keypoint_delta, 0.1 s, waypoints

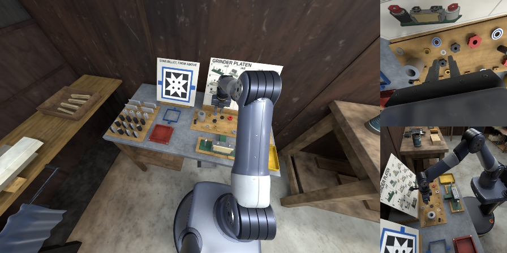R 186 623 573, 0 100 0, 99 0 -14, 25. Base. Camera 703, 0 81 59, 100 0 0

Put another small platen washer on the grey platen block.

R499524501501500498501500498 B500500500
